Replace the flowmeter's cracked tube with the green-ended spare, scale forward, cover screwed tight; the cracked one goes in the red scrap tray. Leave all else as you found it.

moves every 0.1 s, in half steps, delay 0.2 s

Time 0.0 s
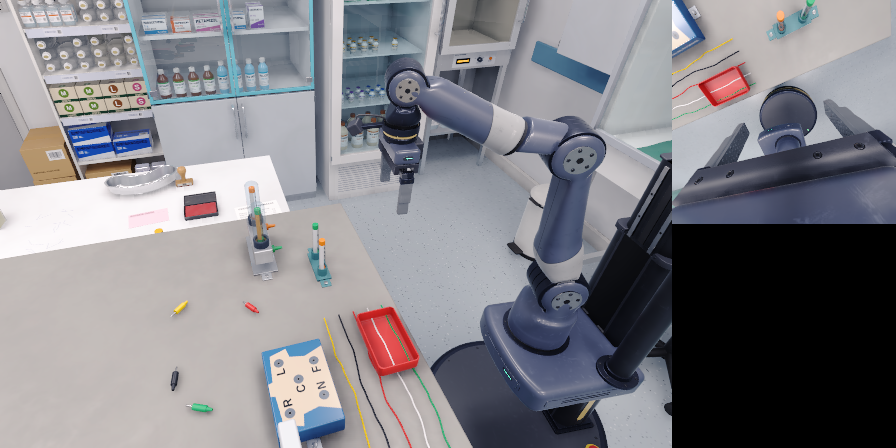C539 R533626431500600500481500598110e613595428

hold
R502496500
R502490500e500490500
R500482502e500480500
R500472502e500470500
R500464502e500464500
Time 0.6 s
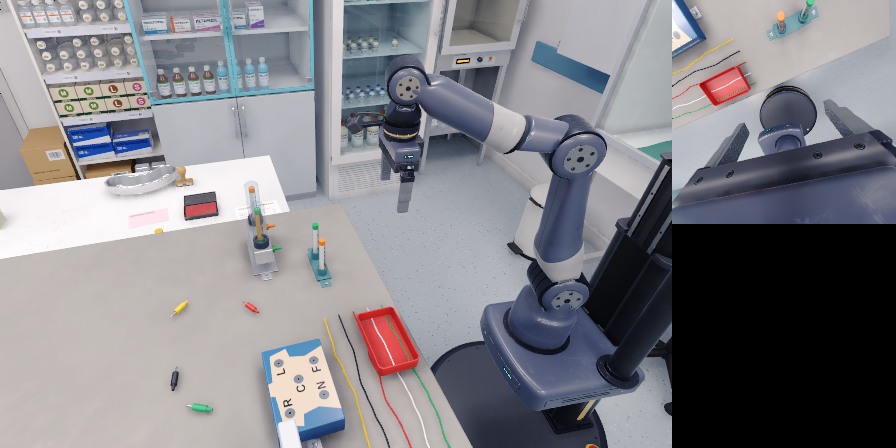C539 R533623431500600500481500598110e613593428

R502456500e500458500
R502450500e498460500
R500448500e496460501
R500452502e498460500
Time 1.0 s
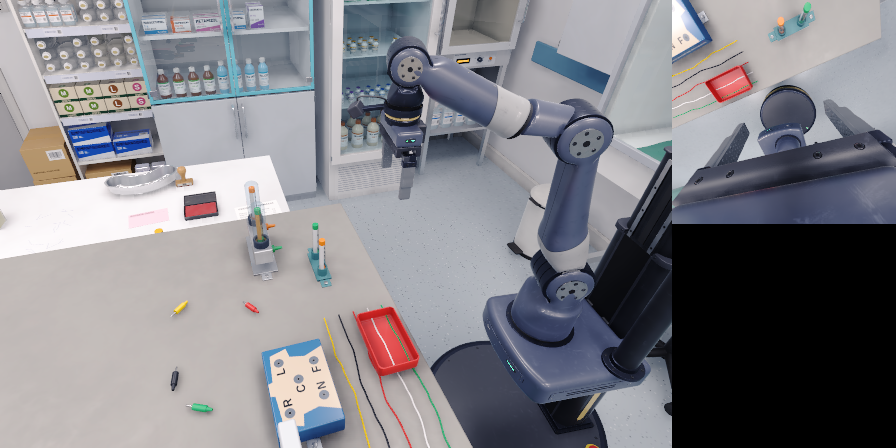C539 R533614431500600500481500598110e612584428

R500460502e500460500
R502462502e502460500
R502460500e500460500
R500460500e500460500
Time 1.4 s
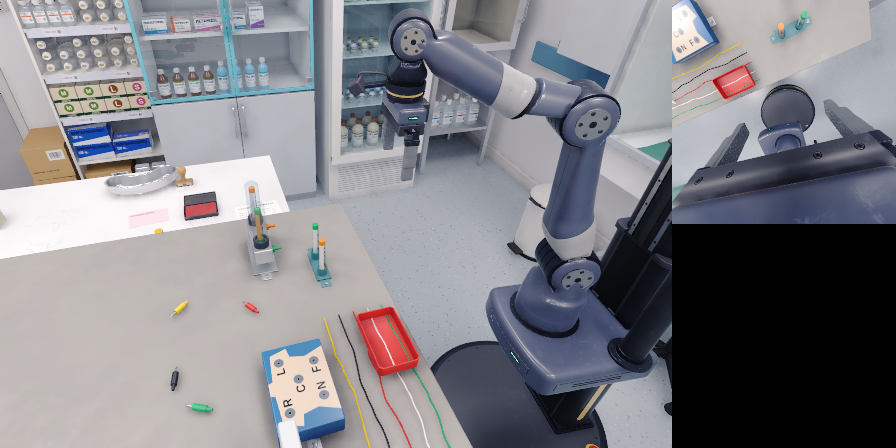C539 R533604431500600500481500598110e612575428

R500458500e500460500
R500460502e500458500
R502458502e500458500
R502460502e500460500
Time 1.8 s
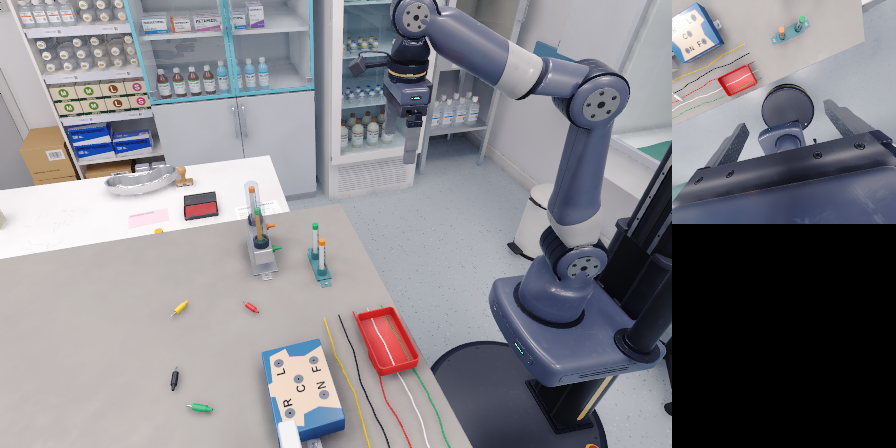C539 R533595431500600500481500598110e612566428

R502460500e500460500
R500460500e500460500
R500460500e500458500
R500458502e500458500
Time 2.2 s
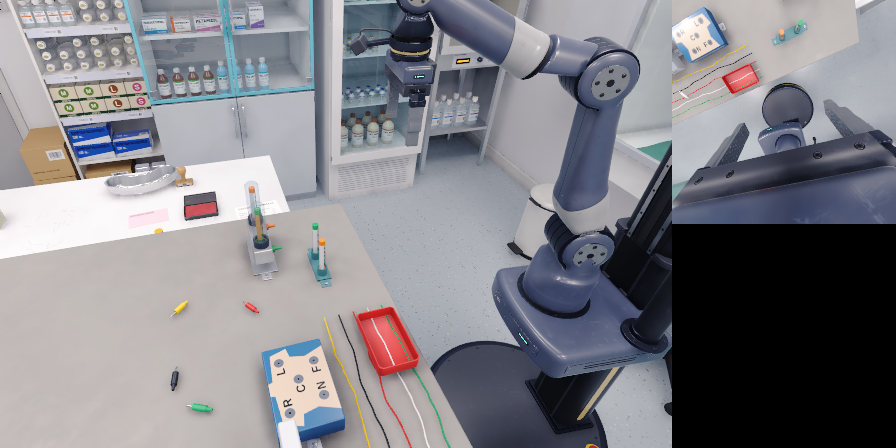C539 R533587431500600500481500598110e612558428

R502458502e500458500
R502458502e500460500
R500460500e500460500
R500458500e500458500
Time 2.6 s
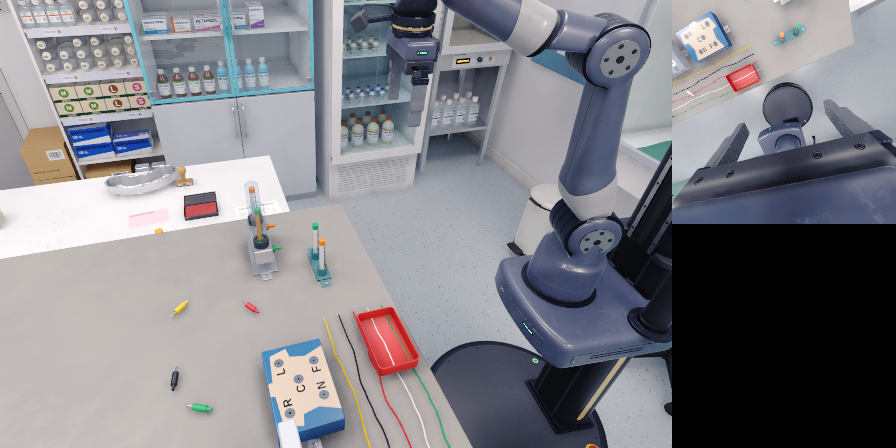C539 R533578431500600500481500598110e612549428

R502458502e500458500
R502458502e500458500
R500458502e500458500
R500462500e502458500
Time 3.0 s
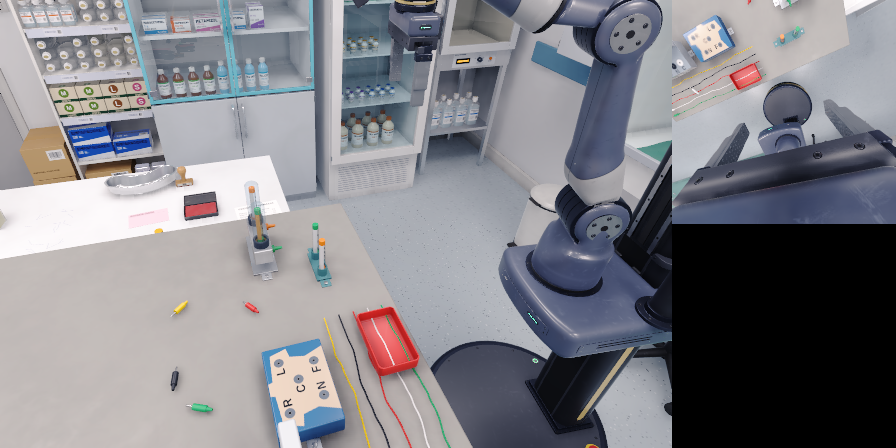C539 R533569431500600500481500598110e612540428

R502466500e504456499
R502474502e506464499
R502484502e502478500
hold
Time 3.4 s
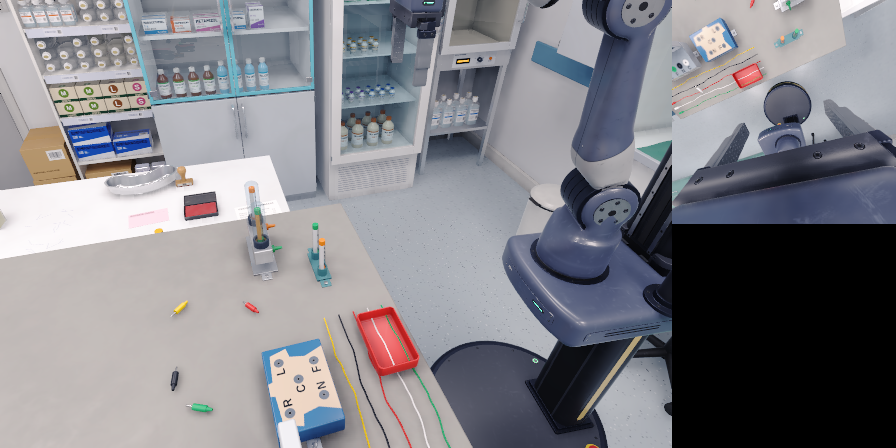C539 R533561431500600500481500598110e613531428

R500496500
hold
hold
hold
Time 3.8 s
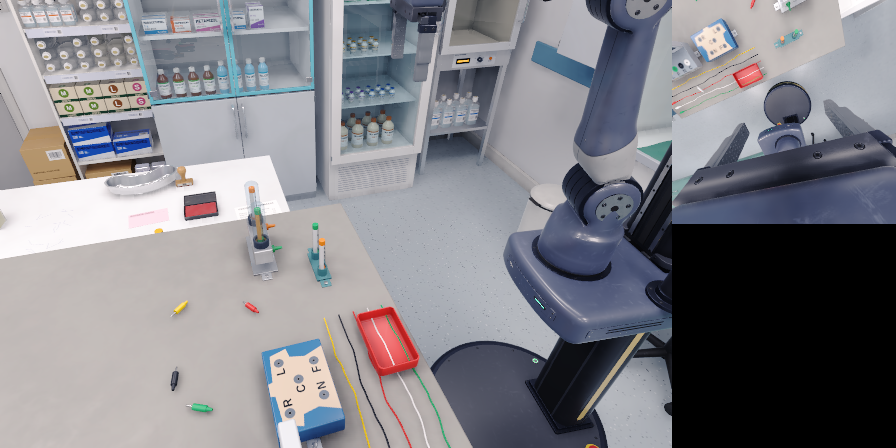C539 R533561431500600500481500598110e613530428

B503497500
B511488500
B521476500
B529467500
B532463500
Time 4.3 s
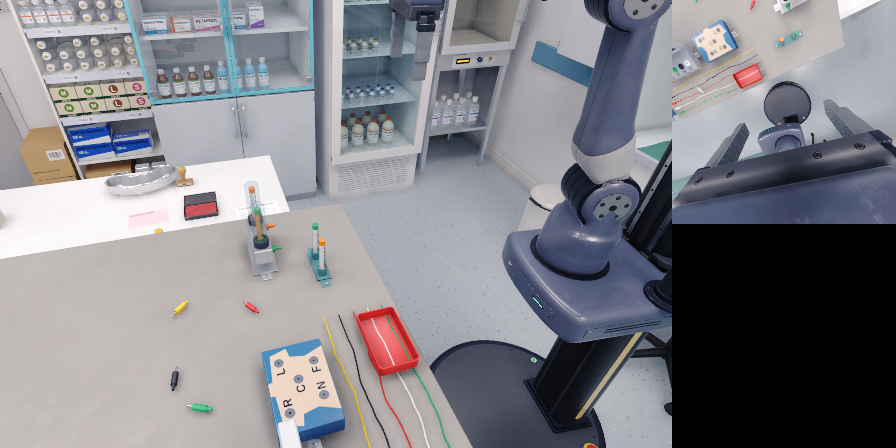C539 R530560433500600500481500598110e607530432

B529466500
B522475500
B511488500
hold
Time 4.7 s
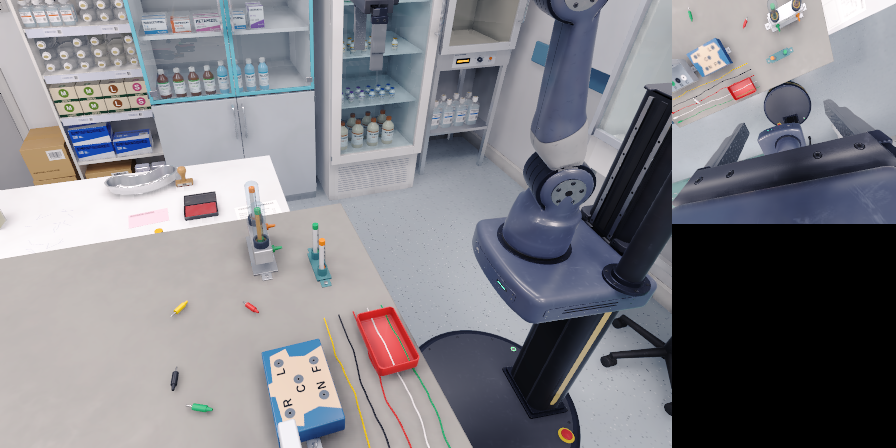C539 R513561446500600500481500598110e592530444

hold
hold
hold
hold
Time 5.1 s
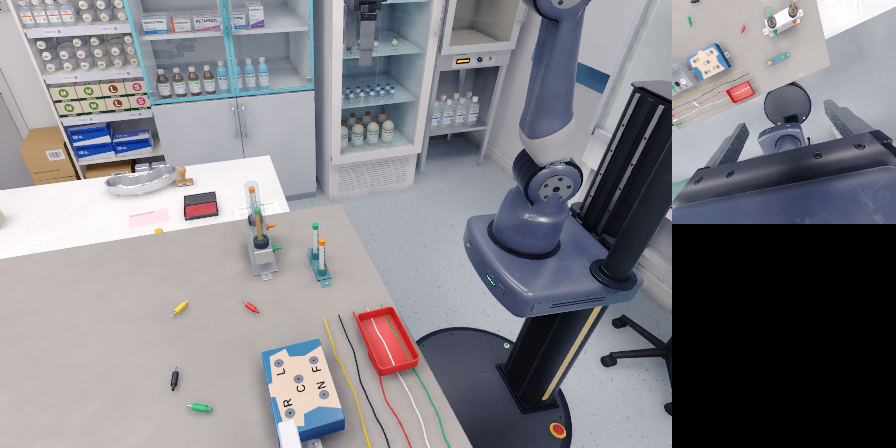C539 R513560447500600500481500598110e592530444

hold
R494512499500514500460
R483530498500528500460
R470550496500548500460
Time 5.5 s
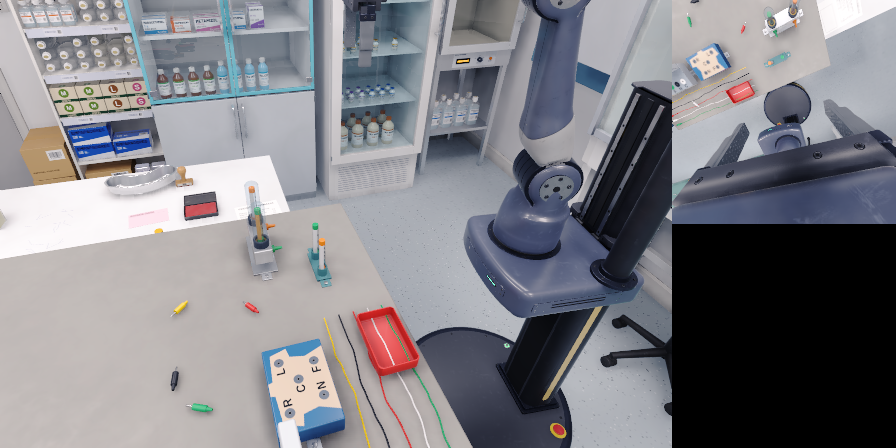C539 R512561447500600500482500598109e591530444

R460566497500564500460
R450582495500580500500
R443594492500592502500
R441602493500600502500
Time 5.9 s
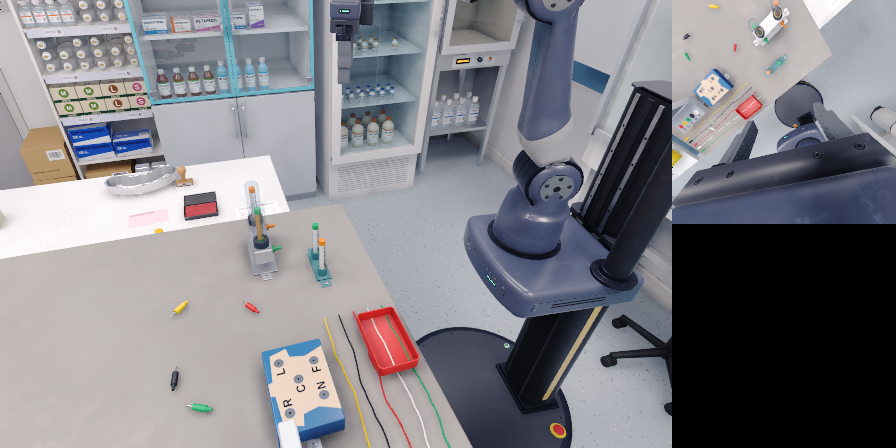C539 R504573446501600500522500597074e586532444

R441602493500602502500
R439600493500600502500
R439602493498602500500
R437600492498602502500
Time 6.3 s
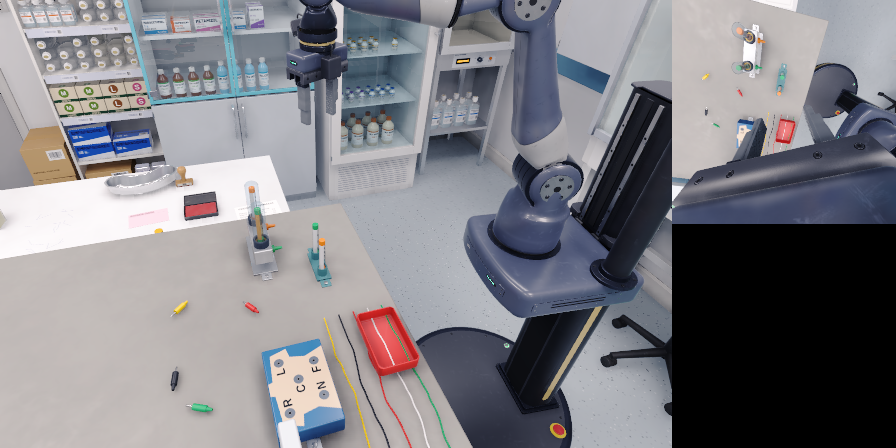C539 R491595444500600500582499557056e574536443

R435598492500602502500
R430588491500600502500
R426576490500594502500
R428562490500584502500
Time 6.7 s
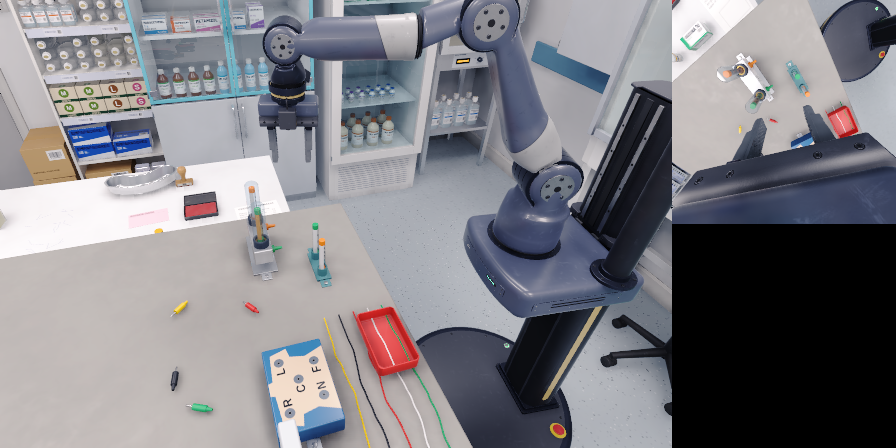C539 R477617442501600500599499484056e558547443

R439548491500568502500
R458530495500548502500
R475516497498530500500
R487506499498516502500
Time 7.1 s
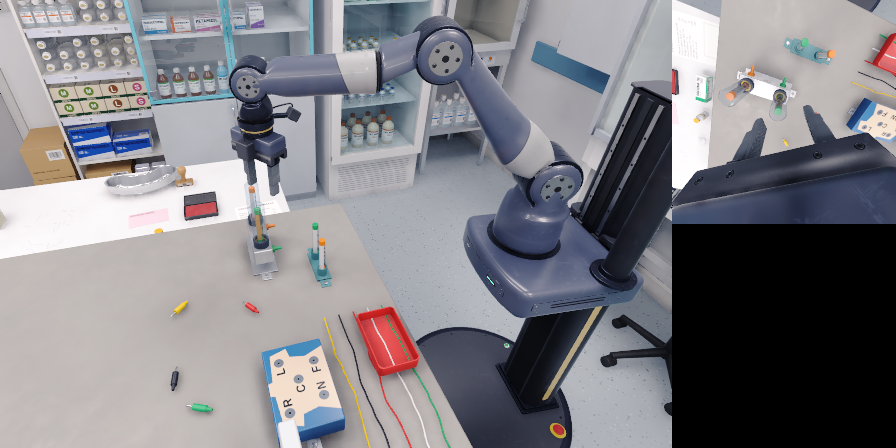C539 R462631440501600500574500432056e545559442

R494504501500506502500
hold
R502498502500500500500
hold
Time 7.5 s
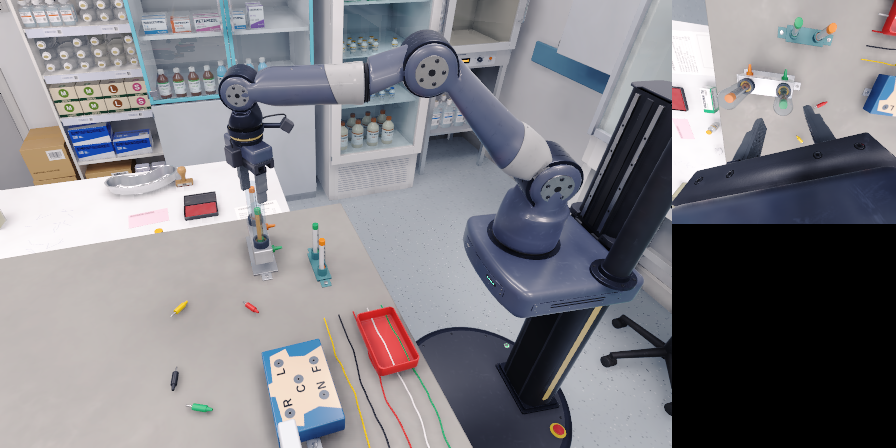C539 R459632440500600500566500425056e543562442

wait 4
R504498501
hold
hold
hold
R502514502500500500497
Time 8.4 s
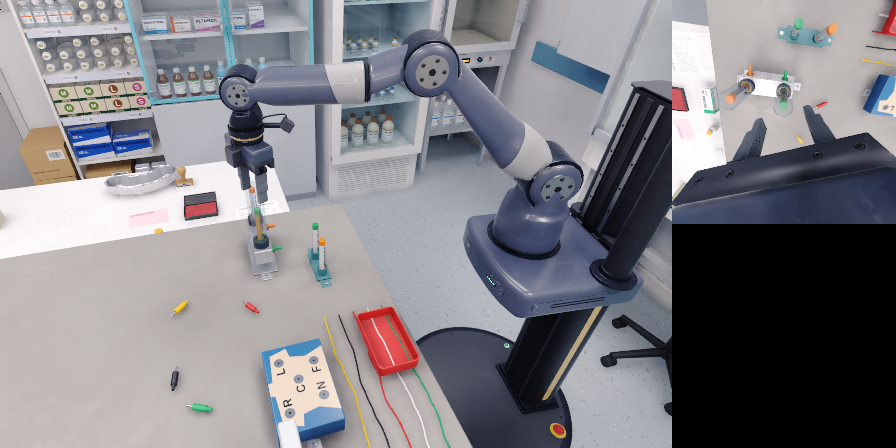C539 R460632440500600500566500425056e544561442

R505532503
R507552503
R507564503
R505564503
R503558503
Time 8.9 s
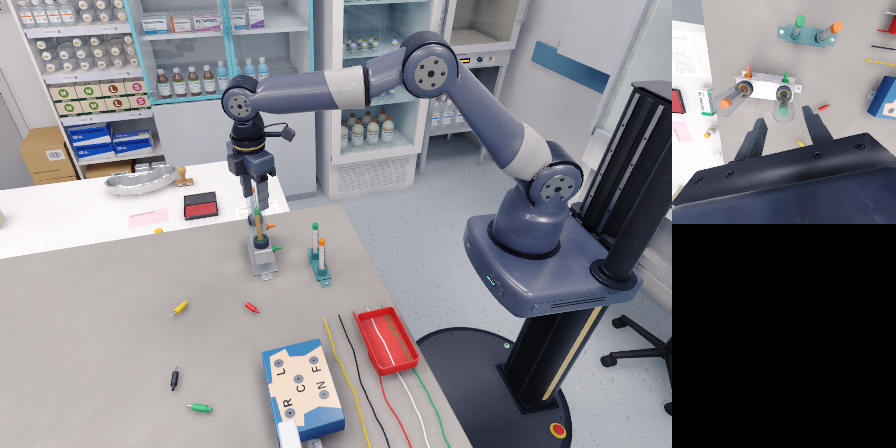C539 R460641440500600500566500425053e542563442

R502546502
R502534500500500500460
R502516500500500500460
R502504502500500500460
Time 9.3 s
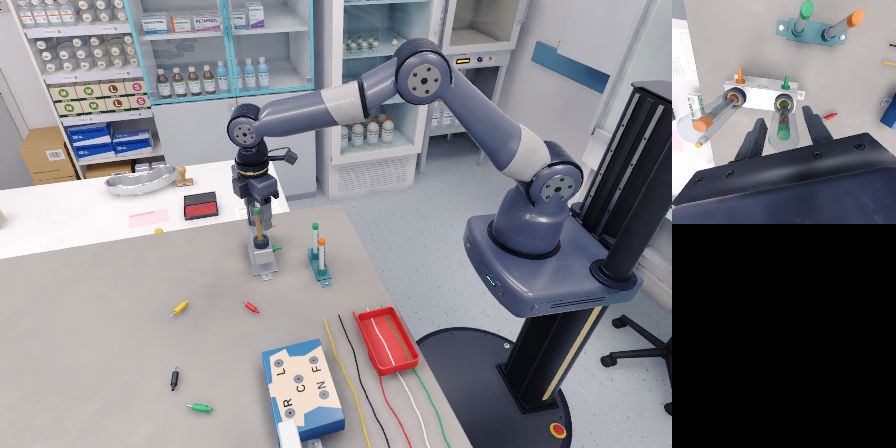C539 R461653441500600500566500425052e540566442

R502498502500500500461
hold
hold
R504498499500498500500
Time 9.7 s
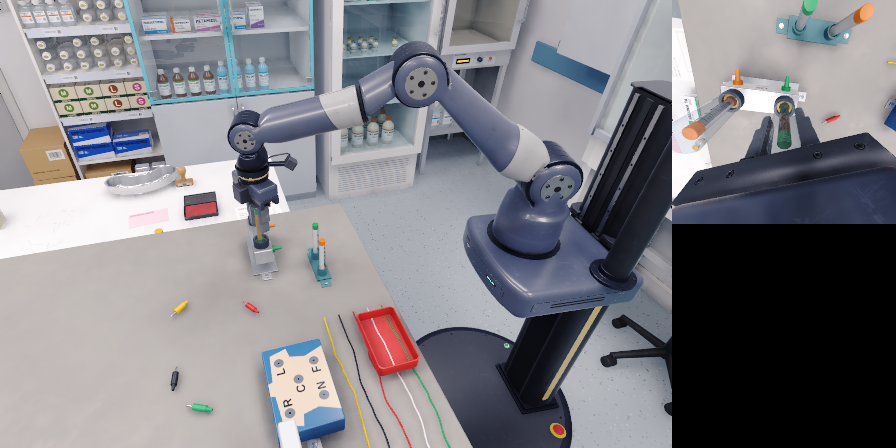C539 R460655441500600500566500425032e540566442

R504498499500482500500
R504498499500460500500
R504498499500426500500
R504498499500396500500
R504498499500380500500
